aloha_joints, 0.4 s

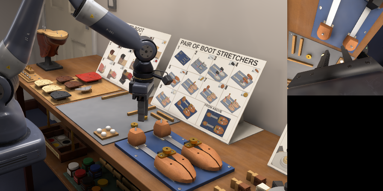R joints 31 35 89 0 56 21, 443 -230 86, -1 0 -100, -79 -62 1, 39. Torso joints 456. Base. Camera -248 -1079 577, 59 72 -36, 78 -63 2
[0.540, 0.613, 1.548, -0.004, 0.986, 0.366, 0.36, 0.456, 0.000, 0.000, 0.000]

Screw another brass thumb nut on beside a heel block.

[0.447, 0.608, 1.582, -0.009, 0.953, -0.088, 0.36, 0.456, 0.000, 0.000, 0.000]
